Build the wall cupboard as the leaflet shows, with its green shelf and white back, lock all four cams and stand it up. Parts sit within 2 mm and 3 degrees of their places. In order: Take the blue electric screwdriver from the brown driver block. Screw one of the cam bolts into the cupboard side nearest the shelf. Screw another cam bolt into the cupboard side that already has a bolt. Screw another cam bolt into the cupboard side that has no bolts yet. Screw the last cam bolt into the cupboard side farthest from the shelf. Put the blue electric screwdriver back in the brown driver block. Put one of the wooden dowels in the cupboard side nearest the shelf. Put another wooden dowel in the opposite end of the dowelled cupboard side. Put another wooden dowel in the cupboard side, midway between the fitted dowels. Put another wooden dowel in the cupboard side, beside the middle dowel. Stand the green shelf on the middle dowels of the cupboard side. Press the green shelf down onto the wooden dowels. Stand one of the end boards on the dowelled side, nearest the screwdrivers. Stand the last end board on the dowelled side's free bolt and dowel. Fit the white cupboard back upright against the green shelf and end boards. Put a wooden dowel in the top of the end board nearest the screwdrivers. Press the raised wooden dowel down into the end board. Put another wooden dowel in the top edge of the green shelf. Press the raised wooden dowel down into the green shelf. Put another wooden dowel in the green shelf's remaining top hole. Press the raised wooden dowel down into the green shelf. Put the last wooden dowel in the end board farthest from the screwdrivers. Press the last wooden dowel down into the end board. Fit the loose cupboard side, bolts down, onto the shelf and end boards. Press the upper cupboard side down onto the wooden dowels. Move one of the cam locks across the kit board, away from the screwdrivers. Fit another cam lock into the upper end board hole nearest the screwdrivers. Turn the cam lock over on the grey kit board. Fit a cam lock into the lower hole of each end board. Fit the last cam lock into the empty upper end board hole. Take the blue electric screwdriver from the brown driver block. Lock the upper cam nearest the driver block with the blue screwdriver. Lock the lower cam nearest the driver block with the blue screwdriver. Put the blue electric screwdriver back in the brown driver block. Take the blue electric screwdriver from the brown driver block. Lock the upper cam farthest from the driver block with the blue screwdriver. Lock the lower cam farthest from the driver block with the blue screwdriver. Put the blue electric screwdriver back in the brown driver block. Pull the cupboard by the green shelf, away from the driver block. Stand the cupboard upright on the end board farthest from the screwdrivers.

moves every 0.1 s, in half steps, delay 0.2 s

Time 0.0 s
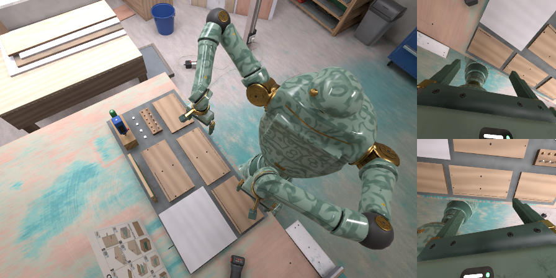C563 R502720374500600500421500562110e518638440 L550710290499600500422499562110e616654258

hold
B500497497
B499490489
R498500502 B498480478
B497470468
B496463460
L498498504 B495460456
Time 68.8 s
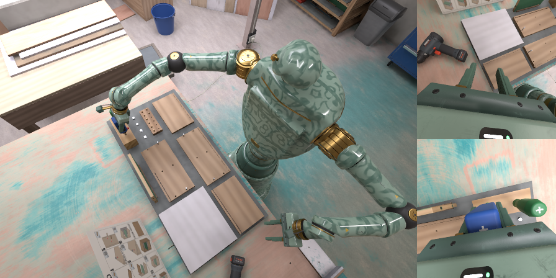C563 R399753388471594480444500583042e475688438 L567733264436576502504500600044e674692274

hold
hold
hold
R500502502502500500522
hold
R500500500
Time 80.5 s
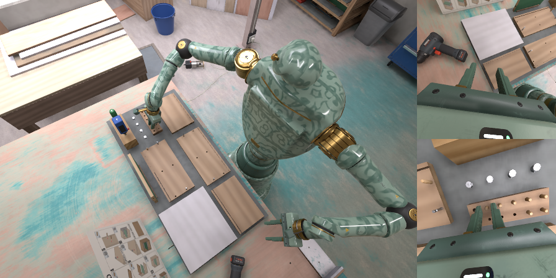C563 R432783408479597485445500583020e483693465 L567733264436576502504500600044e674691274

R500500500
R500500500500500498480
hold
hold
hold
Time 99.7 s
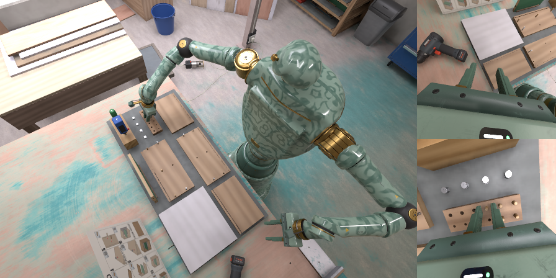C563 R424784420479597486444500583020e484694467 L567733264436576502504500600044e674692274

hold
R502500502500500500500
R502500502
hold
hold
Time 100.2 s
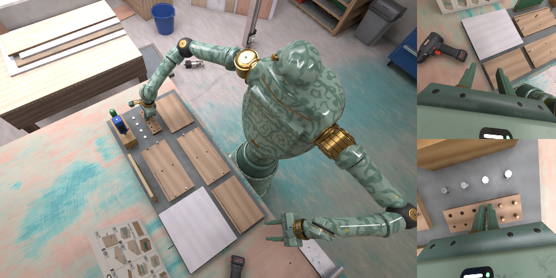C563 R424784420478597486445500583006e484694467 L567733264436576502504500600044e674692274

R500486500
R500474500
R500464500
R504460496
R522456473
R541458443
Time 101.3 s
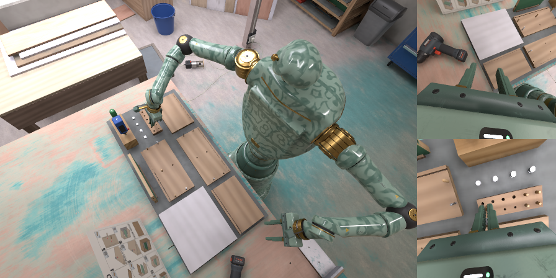C563 R437772402478597486445500583006e484690468 L567733264436576502504500600044e674692274

R570508392
R565508390
R563508388
R561508388
R558508394e492510398
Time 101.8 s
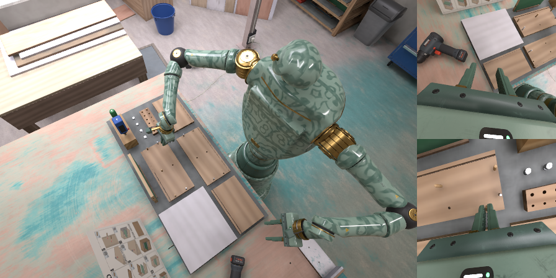C563 R455774374479597486445500583006e477693450 L567733264436576502504500600044e674692274

R543504415
R528502440
R514502471
R504500492
R500498500
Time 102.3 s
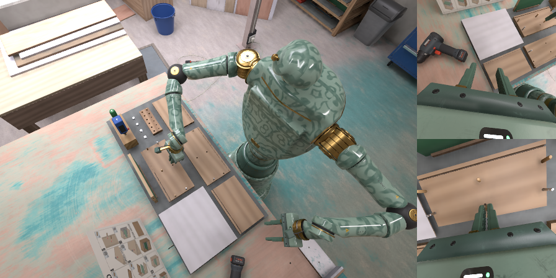C563 R466776352479597486445500583006e475696428 L567733264436576502504500600044e674691274

hold
hold
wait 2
R500506500
R500512500500500502500
R500518500
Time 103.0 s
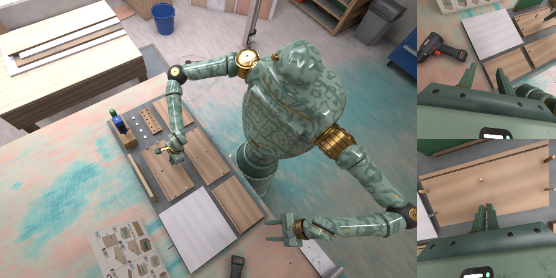C563 R466776351479597486445500583006e475696426 L567733264436576502504500600044e674691274

R500522502
R500518502
R502514502
R502508500
R500504500
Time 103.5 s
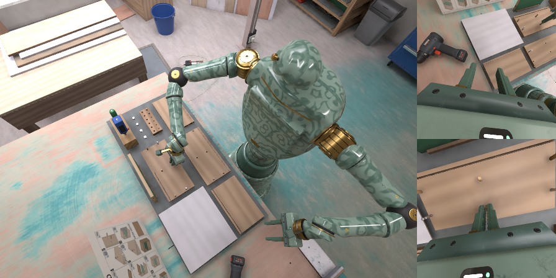C563 R466781351478597486445500583006e476699426 L567733264436576502504500600044e674691274

hold
hold
R500500500
hold
hold
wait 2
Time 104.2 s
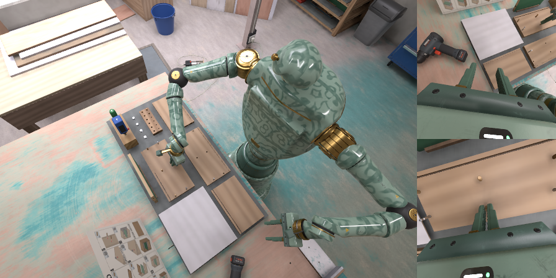C563 R466782351478597486445500583006e476700425 L567733264436576502504500600044e674691274

R500502500
R500508500
R498512500
R500514500
R500512500
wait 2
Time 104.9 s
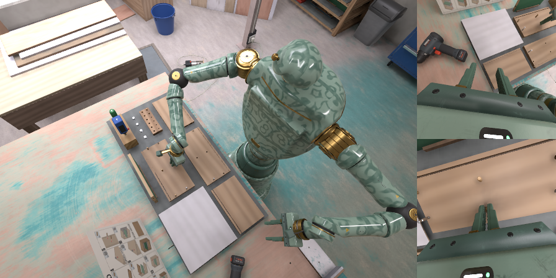C563 R466784351478597486445500583006e477700425 L567733264436576502504500600044e674691274

hold
R502496500500500500514
R502492500
R500492500
R500492502
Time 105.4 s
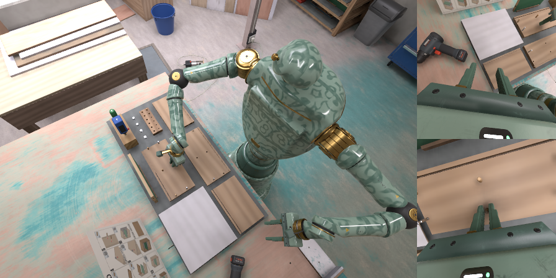C563 R466784351478597486445500583020e477701425 L567733264436576502504500600044e674691274

R500474502
R500454500
R500444500
R500450502
R500468500
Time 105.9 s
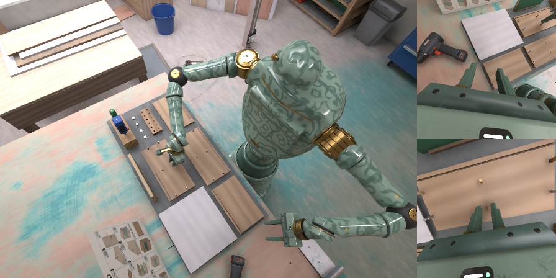C563 R466778351478596486445500583020e476698426 L567733264436576502504500600044e674691274

R500488500
hold
hold
B500499497
B500498489
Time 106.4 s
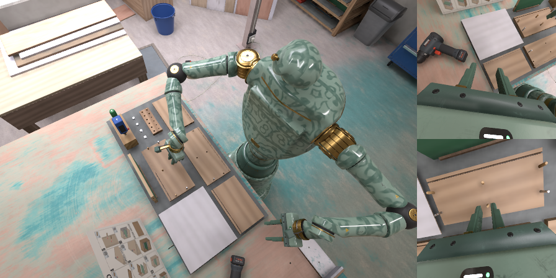C563 R466772351478597486445500583020e475694427 L567733264436576502504500600044e674691274

B501495476
B502493463
B502490452
B502488442
B502486433
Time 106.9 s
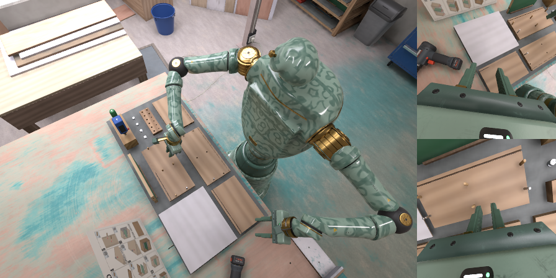C563 R462772364477597488452500588020e476694437 L555733269436576508512500599044e665692270

B502485427
B502484423
B502484420
B502484421
B503485424
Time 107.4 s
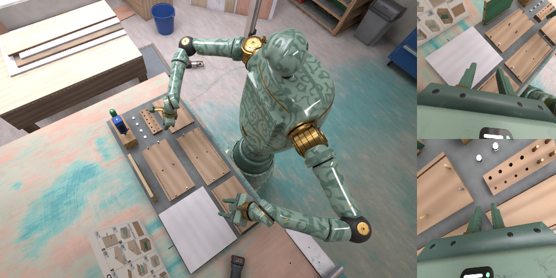C563 R454772405475597494476500597020e486694471 L520733290440576524537500593044e629691264

B503486429
B502487435
B502488443
B502490454
B501493467
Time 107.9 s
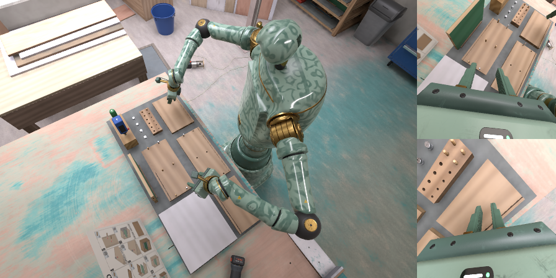C563 R458772448474597501501500600020e506694503 L491733319448577538559500580044e589691266

B501496479
hold
hold
hold
hold
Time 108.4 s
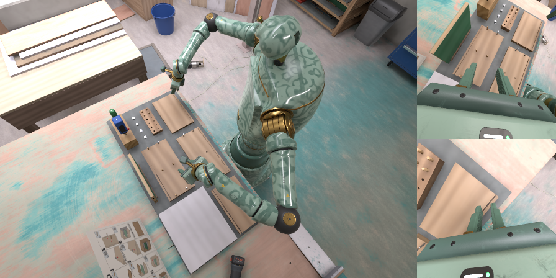C563 R461772462474597503510500599020e516694515 L484733331452577542566500575044e573691270

hold
L488484505512498501500
L474464506526496502500
L452436503542492505500
L436412494553488511500
L422392477557482519500
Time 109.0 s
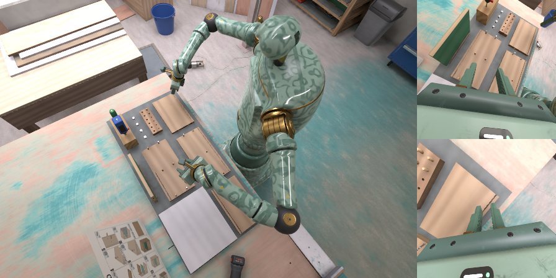C563 R461772462474597503510500599020e516694515 L481730331450572548565494576044e572691270

L417386459557476523500
L416388439554472525500
L419396421546468527500
L424412404540466528500
L428432398534466526500e479556511
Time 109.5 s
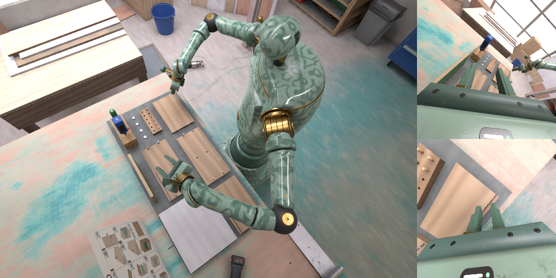C563 R461772462474597503510500599020e516694515 L462703324433535565556465576044e569690270

L432460410526468524500e467574518
L438486432515474519500e461570522
L442510465505484514500e455552523
L446524497495492510500e449540523
L446536531486500507500
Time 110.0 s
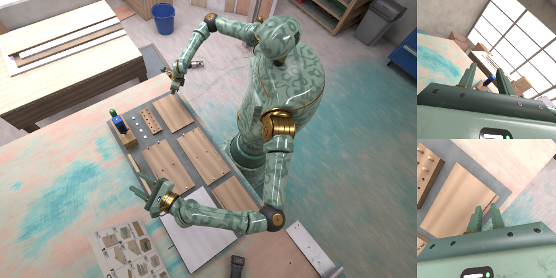C563 R461772462474597503510500599020e516694515 L444688300413502549543455578044e563702273

L447542555480508503500
L451544579472516502500
L456546595464522502500
L464550604458526499500
L471556608452530497500
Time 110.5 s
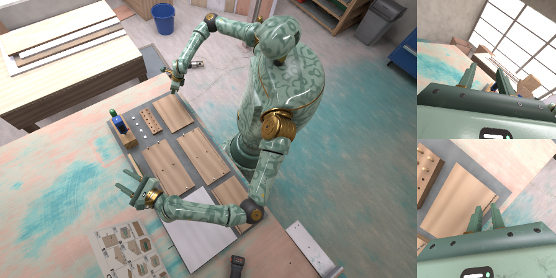C563 R461772462474597503510500599020e516694515 L429697309414503551548468582044e547711281

L480568599445534491500
L491580583439536486500
L507594548437534478500
L521606511436530468500
L536612470441522456500
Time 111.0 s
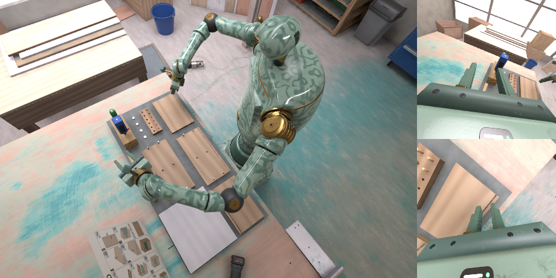C563 R461772462474597503510500599020e516694515 L422713334432533565569500572044e530711291

L547610443447514451500
L548590435459508456500
L541560445472502466500
L526530468485500481500
L509508489494500492500
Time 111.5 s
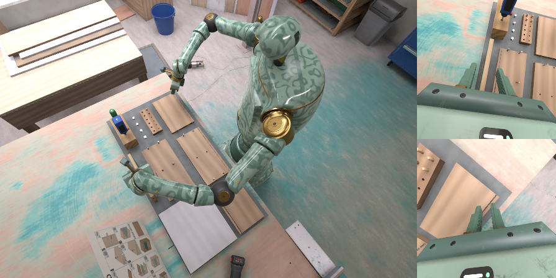C563 R461772462474597503510500599020e516694515 L431741327464580547583504555044e522704295

hold
hold
hold
hold
L502498502
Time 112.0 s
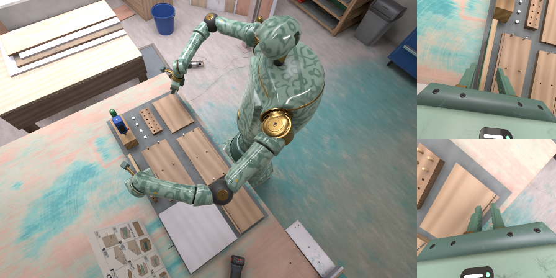C563 R461772462474597503510500599020e516694515 L434745323472587542583500555044e521703295

hold
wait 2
R497492484498488498500 L502528500
R494484466496472498500 L502550500
R488474441494452496500 L502542500
R483466423492436494500
